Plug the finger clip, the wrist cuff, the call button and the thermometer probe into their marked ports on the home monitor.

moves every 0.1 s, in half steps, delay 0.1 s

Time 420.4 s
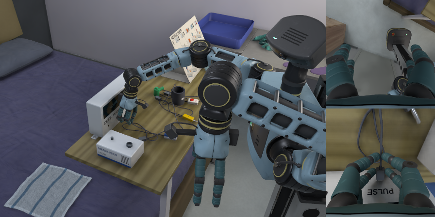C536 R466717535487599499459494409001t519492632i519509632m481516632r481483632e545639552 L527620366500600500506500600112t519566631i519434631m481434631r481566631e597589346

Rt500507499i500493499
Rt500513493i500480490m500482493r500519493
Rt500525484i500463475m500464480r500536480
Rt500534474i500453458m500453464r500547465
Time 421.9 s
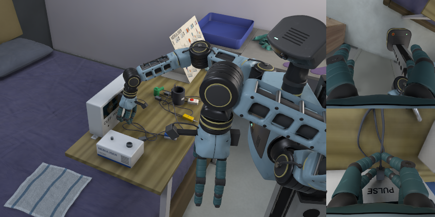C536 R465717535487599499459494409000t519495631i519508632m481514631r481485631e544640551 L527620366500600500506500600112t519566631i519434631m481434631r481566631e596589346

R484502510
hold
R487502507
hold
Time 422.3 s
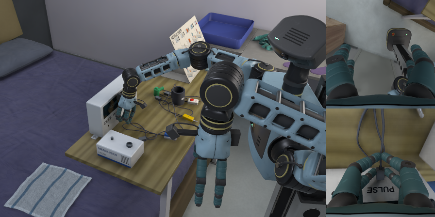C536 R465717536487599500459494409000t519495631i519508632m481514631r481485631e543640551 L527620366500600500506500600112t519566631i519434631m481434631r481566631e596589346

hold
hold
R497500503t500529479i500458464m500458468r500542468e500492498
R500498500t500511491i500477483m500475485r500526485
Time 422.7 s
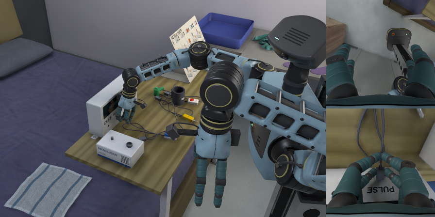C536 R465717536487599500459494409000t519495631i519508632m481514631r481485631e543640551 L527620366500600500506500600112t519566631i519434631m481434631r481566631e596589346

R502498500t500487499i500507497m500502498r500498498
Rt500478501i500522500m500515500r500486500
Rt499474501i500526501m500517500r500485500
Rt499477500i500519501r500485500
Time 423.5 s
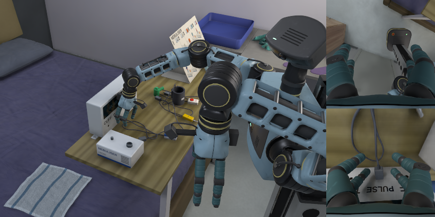C536 R465717536486599500459494409051t518462630i519529631m481530631r481470631e544639551 L527620366500600500506500600112t519566631i519434631m481434631r481566631e597589346

Rt500508501r500501500
Rt500506500
Rt500503500
hold
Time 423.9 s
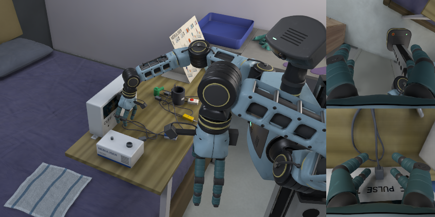C536 R464717536486599500459494409043t518470631i519529631m481529631r481470631e544639551 L527620366500600500506500600112t519566631i519434631m481434631r481566631e597589346

hold
R513482495501492498500t500505500i500495500m500495500r500505500
R526468488501480498500
R538464478502468493500t500501500i500499500m500499500r500501500
R547472472502460491500t500508498i500488497m500488497r500512497
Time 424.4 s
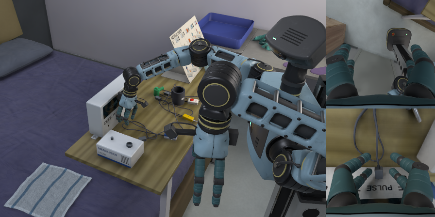C536 R467713534487599500466495406035t518474631i519526631m481526631r481474631e546637553 L526620366500600500506500600112t519566631i519434631m481434631r481566631e597589346

R555484462503454489500t500501500i500499500m500499500r500501500
R561490456503450489500t500507499i500490498m500490498r500510498
R566496451503448489500t500497501i500504501m500504501r500496501e515484513
R570498448503446489500
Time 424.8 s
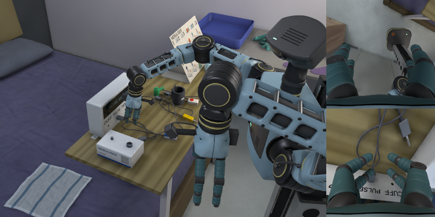C536 R476711528493600499491499400024t518479630i519519630m481519630r481480630e548635556 L527620366500600500506500600112t519566631i519434631m481434631r481566631e597589346

R570498448503448489500
R568500450503448487500
R559502455503450487500
R551510463503452489500
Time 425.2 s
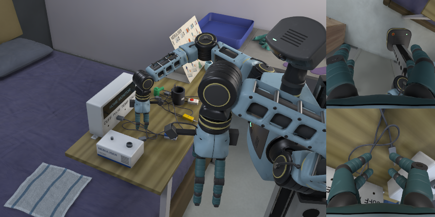C536 R486712521498600500518501402033t518475631i519524631m481524631r481475631e550633557 L527620366500600500506500600112t519566631i519434631m481434631r481566631e596589346

R542526469502466491500
R537540475
R526538481
hold
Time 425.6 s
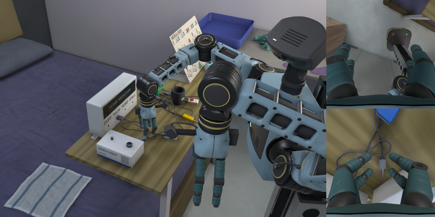C536 R492716516502600501533501405033t518475631i519524631m481524631r481475631e550635557 L527620366500600500506500600112t519566631i519434631m481434631r481566631e596589346

hold
hold
hold
hold
R485506497500498500500t500503500i500497500m500497500r500503500
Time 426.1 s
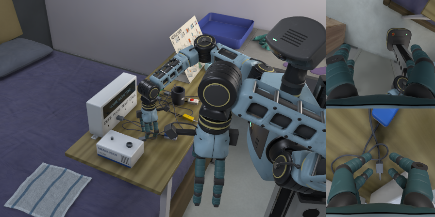C536 R492718516502600501533500406033t518475631i519524631m481524631r481475631e549635557 L527620366500600500506500600112t519566631i519434631m481434631r481566631e596589346

R468512495t500508498i500489497m500488497r500512497
R455520492t500504499i500495499m500495499r500505499
R455526492500498502500t500499500i500501501m500502501r500499501e467516465
R470532495i500505502e474512471
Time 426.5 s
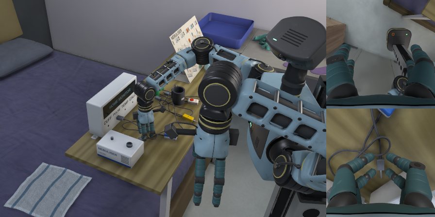C536 R487720515503600501534500406023t518480630i519519630m481518630r481481630e545637553 L527620366500600500506500600112t519566631i519434631m481434631r481566631e596589346

R489532498
R509526504
R522514507
R530506511r500499500
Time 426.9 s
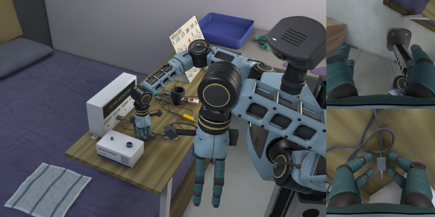C536 R486725515502600502534501406029t518477631i519523631m481523631r481478631e544638552 L527620366500600500506500600112t519566631i519434631m481434631r481566631e597589346

R531502511
R534502512
R533502510
R527500508
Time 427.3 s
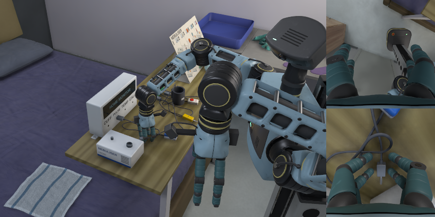C536 R491725517501600502534501406029t518477631i519523631m481523631r481477631e547638555 L527620366500600500506500600112t519566631i519434631m481434631r481566631e597589346

hold
hold
Rt500499501
hold
hold
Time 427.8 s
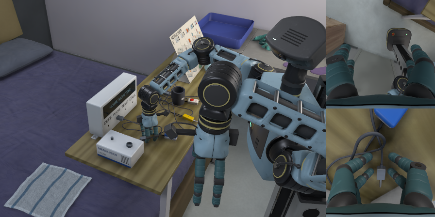C536 R493725517502600502534501406030t518477632i519523631m481523631r481477631e549638557 L527620366500600500506500600112t519566631i519434631m481434631r481566631e596589346

hold
R502500501
R501500504
hold
hold
R502500501t501500499
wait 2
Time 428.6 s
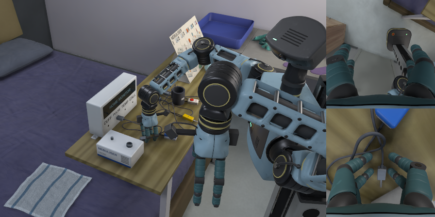C536 R492725517502600502534501406029t519477631i519523631m481523631r481477631e549638557 L527620366500600500506500600112t519566631i519434631m481434631r481566631e596589346

Rt500499500
Rt499504500i500495500m500494500r500505500
R506500501
R511500502i500495500r500505500
R511500502t500504501i500495500m500494500r500505500
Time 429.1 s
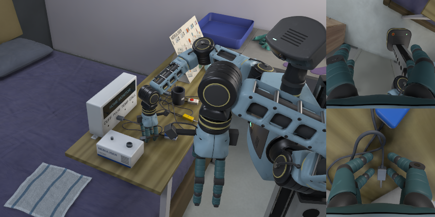C536 R493725517502600502534501406024t519479631i519520631m481520631r481480631e549638557 L527620366500600500506500600112t519566631i519434631m481434631r481566631e597589346

Rt500504501i500495500m500494500r500505500
Rt500505500i500495500m500494500r500505500
Rt500506500i500495500m500500499r500500499
Rt500506499i500495500m500500499r500500499
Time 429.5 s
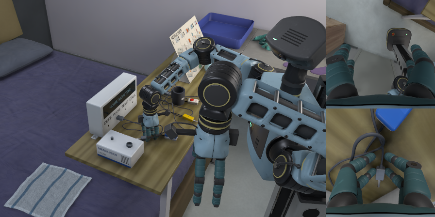C536 R494725517502600501534501406013t518484631i519514631m481516632r481483632e549638557 L527620366500600500506500600112t519566631i519434631m481434631r481566631e596589346

Rt500506500i500495500
R502500501t500505500i500495500
Rt500505500i500495500
Rt500505500i500494500
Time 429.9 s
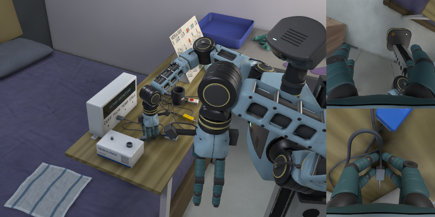C536 R494725518502600501534501406002t518491631i519509631m481516631r481482631e549638557 L527620366500600500506500600112t519566631i519434631m481434631r481566631e596589346

Rt500506500i500494500
Rt500507499i500497499
Rt500515493i500479489m500481493r500519493
Rt500526483i500462473m500464479r500536480
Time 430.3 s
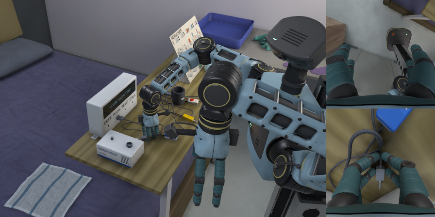C536 R494725518502600502534501406001t518493633i519509633m481516631r481482631e549638558 L527620366500600500506500600112t519566631i519434631m481434631r481566631e596589346

Rt500534474i500453457m500455465r500545466
Rt500533475i500453458m500456466
R500494500498504500500t500530479i500457464m500459471r500541471
R496486499498510500500t500517489i500473482m500473485r500529485
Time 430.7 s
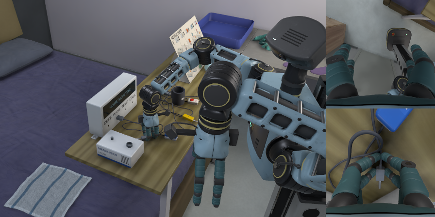C536 R494725518502600501534501406000t518494632i519508632m481513631r481485631e549638557 L527620366500600500506500600112t519566631i519434631m481434631r481566631e596589346

R487476499498518500500t500500497i500496496m500492497r500510497
R481468496498524500500t500494499i500505499m500499500r500502500
R476468495496528501500t500494499i500506499m500499500r500503500
R476474494496530501500t500494501i500506500m500498500r500504500
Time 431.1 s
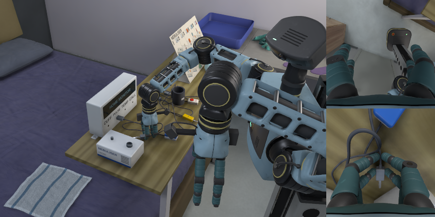C536 R492723518502600500527500404002t518491630i519509631m481515631r481483631e549637557 L527620366500600500506500600112t519566631i519434631m481434631r481566631e597589346

R479480497496530499500t500498500i500503500r500506499
R481486496496530499500m500496500
R479488497496530501500t500501500m500495499r500506498e489496488
R479490497496530501500i500499500r500507498e489496488
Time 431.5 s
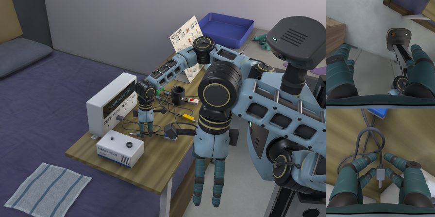C536 R488719517502600498510497401011t518486631i519514631m481517632r481484632e548637556 L527620366500600500506500600112t519566631i519434631m481434631r481566631e597589346

R477490497496530501500m500494498e488494486
R474490496496530501500m500493497r500507498
R474490496496530501500m500492497r500508497
R472490496496532501500m500492497
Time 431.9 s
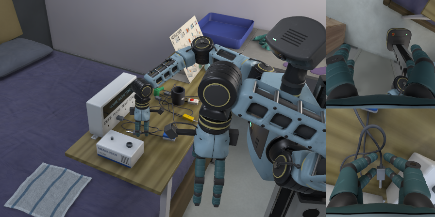C536 R484718516501600495494495400010t518487631i519513631m481516632r481485632e546636554 L527620366500600500506500600112t519566631i519434631m481434631r481566631e596590346

R474492496496532501500m500491497
R474492496496532501500r500509497
R477492497496530501500m500490496
R479492497496530501500
